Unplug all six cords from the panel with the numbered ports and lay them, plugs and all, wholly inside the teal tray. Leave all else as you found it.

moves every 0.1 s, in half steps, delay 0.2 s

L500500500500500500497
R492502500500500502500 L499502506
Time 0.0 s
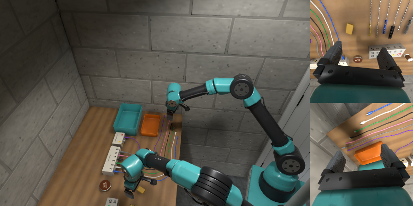C544 R525762495501600500458500409094 L470768373500600500458500409094

R482502500501498504497 L497506515500498502489
R461506498502494508500 L493512532501494506500
R436508496505492513497 L487518552502490510486
R417512494506490517500 L482524569505488513500
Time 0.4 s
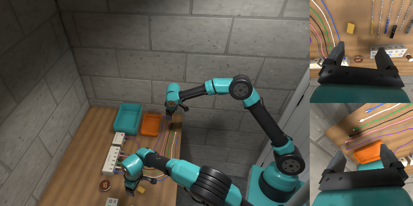C544 R520762495497600501460499408091 L469769377498600501460500409082

R402512493507488521500 L481528582505488515483
R399512495507488523500 L480530586505486515500
R396514494507486523495 L480532588505486515483
R394514492507486523500 L479530593506486517500
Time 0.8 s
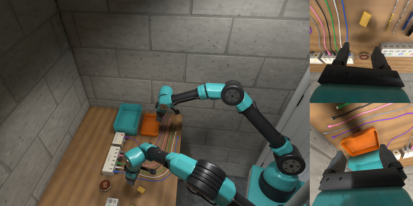C544 R500765493483598504468499405088 L465775394488599503469499405056

R394512492507486523500 L479530591504486518486
R401510495507488523500 L481528584503486516500
R413512494506490519497 L483526571505488513496
R432508496505492515500 L488520556505492511500
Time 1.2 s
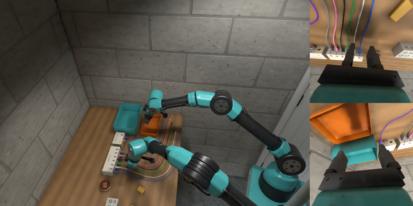C544 R477768492467594507478499402083 L461782414476597504479499402033

R456504497505494511500 L491512535504494507500
R477500499 L496504519
R492502500
R498500500 L498500500500500502500
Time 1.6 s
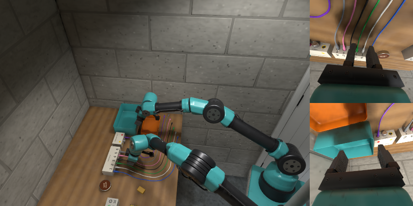C544 R467769491459591507482500402080 L459785422470595505484500401030

hold
L500500500
hold
R500500500500500502493
R495502497501498504500
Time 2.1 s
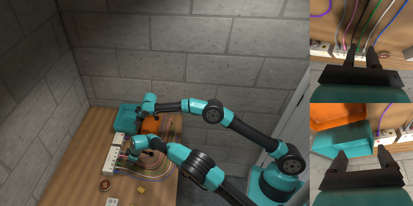C544 R467769491459591508482500402080 L459785422469595505484500401030

R486508493499498506477
R470516486501498514500
R456524479505498521472
R449530474504496526500
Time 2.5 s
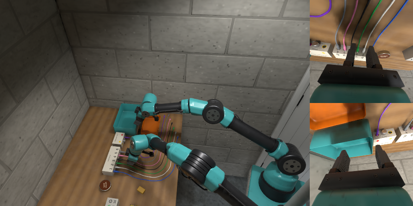C544 R464771490455589507483500401060 L459785422469595505484500401030

R445536475504494526482
R455538483504496520500
R467540489503498512496
R477536499501500506500
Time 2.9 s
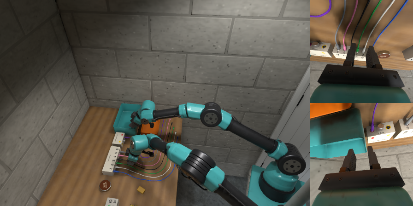C544 R453778485439579508487500401028 L459785422469595505484500401030

R480538502
R486534501
R490526500
R492514502
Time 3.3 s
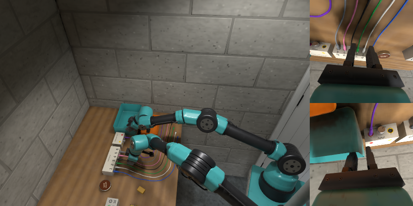C544 R448786484437577509487500401025 L459785422469595505484500401030

R496508501500500500497
hold
R500498500500500500479
hold
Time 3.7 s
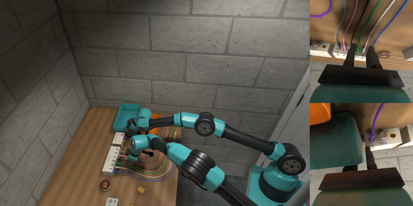C544 R447789484436577509487500401022 L459785422469595505484500401030

hold
hold
hold
hold
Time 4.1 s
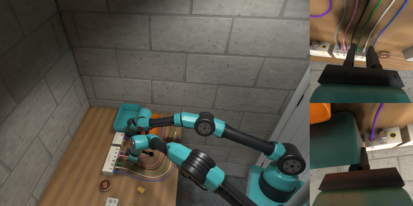C544 R447789484436577509487500401003 L459785422469595505484500401030

R502488500
R505474497
R507452496
R515438495502498502500
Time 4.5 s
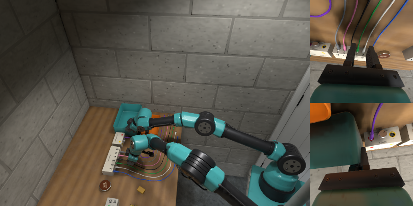C544 R448786484437577508487499401003 L459785422469595505484500401030

R539444490502490502500
R564460486502482500500
R586480483500476500500
R598492479500472500500
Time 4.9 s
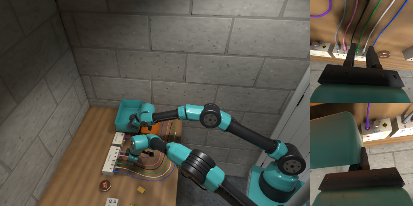C544 R456775481436576504494500400003 L459785422469595505484500401030

R604500477502470498500
R604500477502470498500
R606500479502470500500
R606500481502468500500
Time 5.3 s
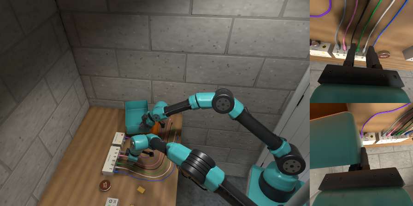C544 R478774476436576489516500401003 L459785422469595505484500401030

R604502481502466498500
R603502484500466498500
R595502484500466500500
R594502488502464500500
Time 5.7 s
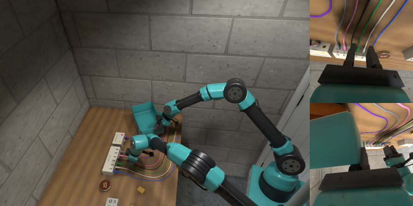C544 R501774472441577474540500408003 L459785422469595505484500401030

R590502489502464500500
R586502491500466500500 L500500502
R582502492500466500500 L496502509500500502500
R581502495502466500500 L490504521501500506496
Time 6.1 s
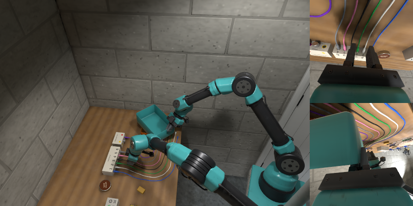C544 R521774469450577460563500422003 L459785423469595505484500401030

R577504496502466500500 L482508541501500512500
R578504499500464500500 L474514561502500518494
R576504500500464500500 L466518577503500522500
R576502500500464502500 L461518582505498523500
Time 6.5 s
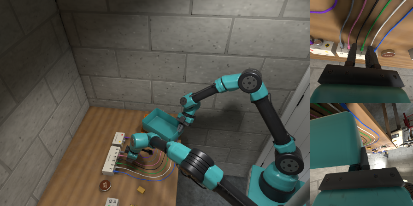C544 R538775468463577448581500441003 L455787431462592506484500401022

R573504498500466502500 L462526570504500520500
R574504500500466500500 L466532550503500516500
R576502500502464500500 L469536529
R571502499502466500500 L474534514501500504497
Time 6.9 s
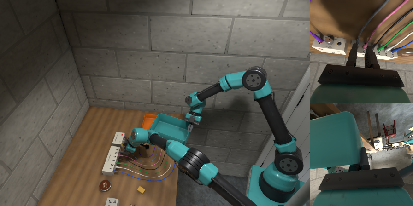C544 R555775468477576440594500465003 L447792446449586508485500401022

R555502500500474500500 L480530504
R535502501500484502500 L488522503
R516500501500492502500 L492512500
R504500501
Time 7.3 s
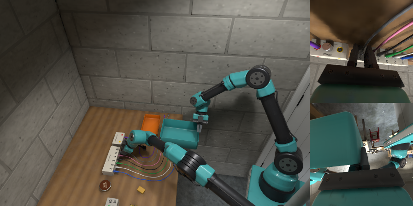C544 R567776468490577437599500484003 L443798448448585508485500401019

hold
hold
R500500500498500502500
hold
hold
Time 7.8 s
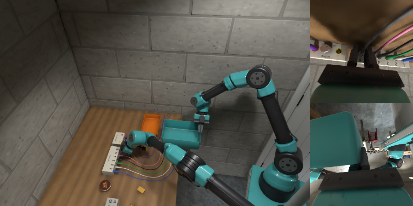C544 R568776468491577437599500485003 L442799448448585508485500401019

hold
L500500500500500500481
hold
hold
hold
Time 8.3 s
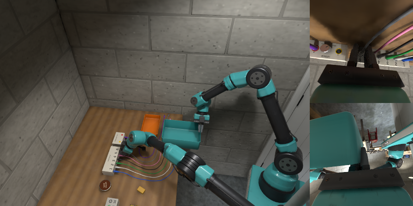C544 R568776468490576436599500485003 L442799448448585508485500401012

R500498500 L506500501
L516500499
L528490496
L534472495502504502500
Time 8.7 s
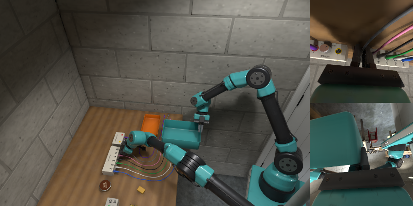C544 R568776468490576436599500485003 L443799447447585508485500401010

L525446494505508505500
L518418496508510508500
L516400501510512510500
L524396505510514510500
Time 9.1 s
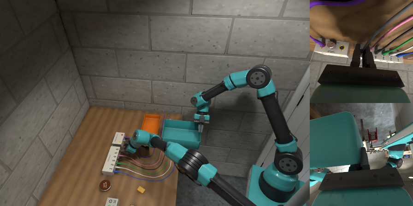C544 R568776468490576436599500485003 L449790446445583512481502402010

L533398509510514510500
L540400514511514512500
L543404517510514510500
L545404517510514510500
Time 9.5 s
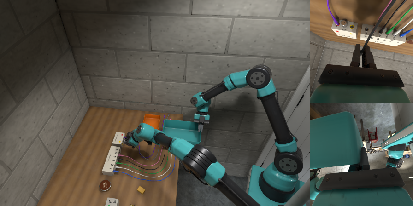C544 R568776468490576436599500485003 L455767448440576525471508405010

L545406517510514510500
L545406517510514510500
L547402516511514512500
L547404516511512512500
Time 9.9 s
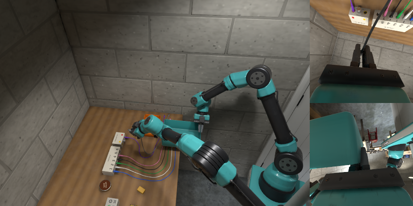C544 R568776468490576436599500485003 L465746452438569537460512409010

L547402516510512510500
L545406519510514510500
L547404518511514512500
L545406517510514510500
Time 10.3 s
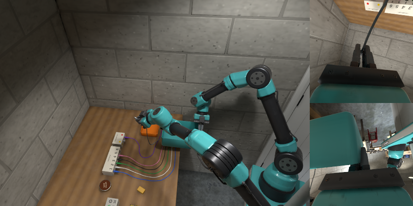C544 R568776468490576436599500485003 L475724456436560548450516415010

L547402516510514510500
L547404516511514512500
L547404516509514512500
L545404517508514510500
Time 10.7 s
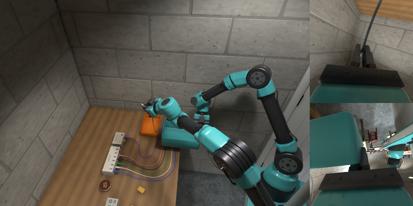C544 R568776468490576436599500485003 L486703460437550559440517422010

L547402516510512510500
L547404516511512512500
L547404516511514512500
L549402518511514512500
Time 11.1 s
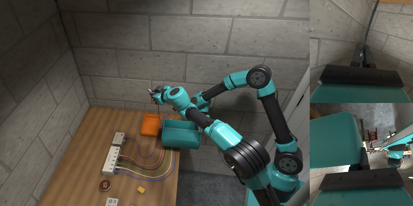C544 R568776468490576436599500485003 L496681463440540569431517429010

L547402516510514510500
L547404516510514510500
L549404516511514512500
L549404516511512512500
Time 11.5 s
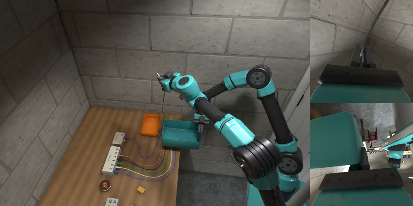C544 R568776468490576436599500485003 L507660467445529578422516439010

L549402516510512510500
L547404516510514510500
L549400516511514512500
L549402516511512512500
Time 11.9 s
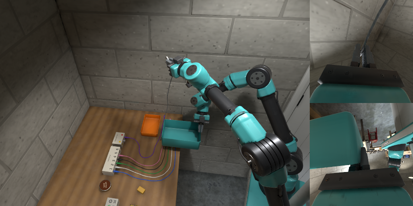C544 R568776468490576436599500485003 L517638471451518585416514448010

L548408514508512510500
L544410515508512510500
L537426512508510508500
L524452509506508507500
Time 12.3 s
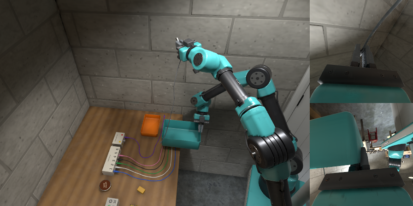C544 R568776468490576436599500485003 L528617474459508591410510458010

L515472503
L504488501
hold
hold
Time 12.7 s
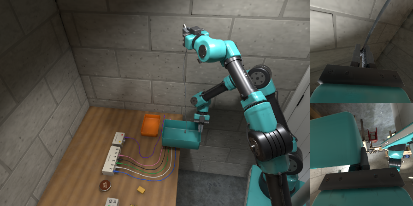C544 R568776468490576436599500485003 L533607475463503593408508462010

hold
hold
hold
hold
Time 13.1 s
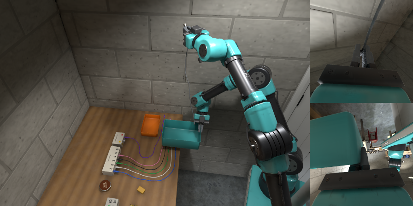C544 R568776468490576436599500485003 L533607476462503593408508462010

hold
hold
hold
hold
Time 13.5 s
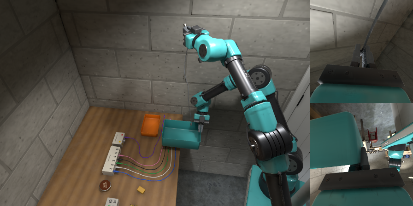C544 R568776468490576436599500485003 L533607475462503593408508462010

hold
hold
hold
hold
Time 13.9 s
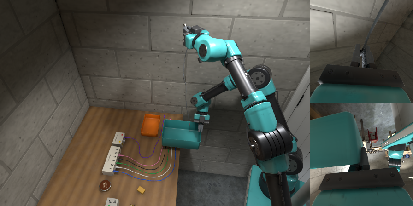C544 R568776468490576436599500485003 L533607475462503593408508462010

hold
hold
hold
hold
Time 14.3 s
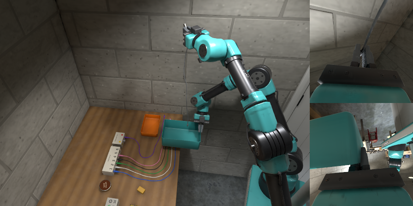C544 R568776468490576436599500485003 L533607475462503593408508462010

hold
hold
hold
hold
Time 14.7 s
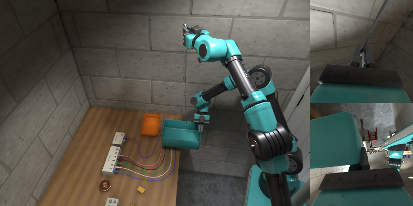C544 R568776468490576436599500485003 L533607475462503593408508462010

hold
hold
hold
hold
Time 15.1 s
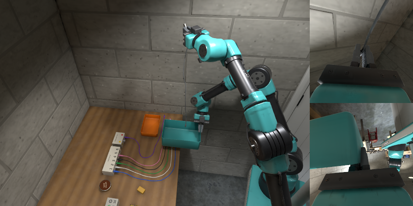C544 R568776468490576436599500485003 L533607475462503593408508462010

hold
L500518502493500497500
L499538504487500495500
L497558507477500491500
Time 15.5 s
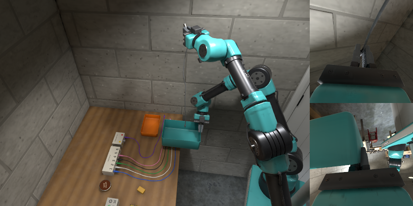C544 R568776468490576436599500485003 L533608476462504593408508462010

L494574511471500488500
L490586529475502489500
L484586547484502493500
L476576567502502498500
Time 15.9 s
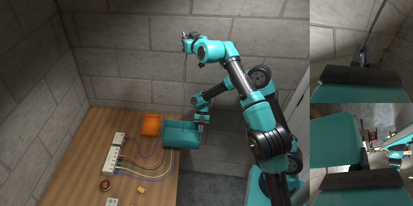C544 R568776468490576436599500485003 L532622478464522590408508461010

L471560582517502502500
L464554590526500507500
L459550585528498506500
L450560564522496497500
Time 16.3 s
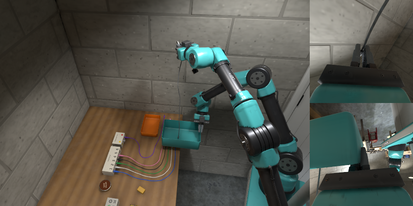C544 R568776468490577436599500485003 L526638494465519592408510463010

L445572539510494490500
L447568501496492480500
L458564476484490475500
L464554457478490474500
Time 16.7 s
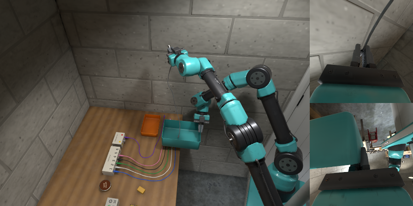C544 R568776468490576436599500485003 L515652505462510592410518461010

L471550451476490475500
L478544447474488475500
L481540443474488475500
L487534441472490475500
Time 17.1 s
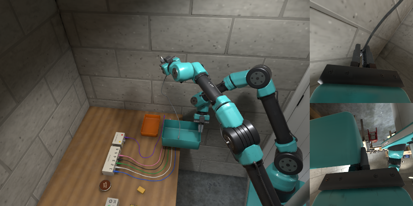C544 R568776468490576436599500485003 L508664496459532586418528450010

L489530441473490477500
L492530436473490477500
L494530434472488475500
L501530436472488475500
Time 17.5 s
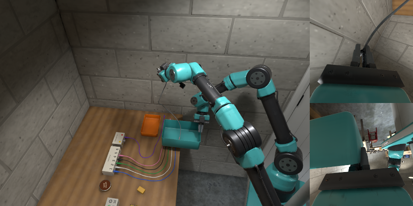C544 R568776468490576436599500485003 L505671483461555573428531438010

L507534437475486477500
L515538437478484476500
L522542440482482473500
L531548444484478475500
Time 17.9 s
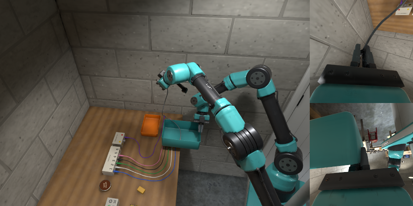C544 R568776468490576436599500485003 L505679468466575557440530425010

L540552448489476476500
L549554454493474477500
L557558461495474477500
L567558471497472476500
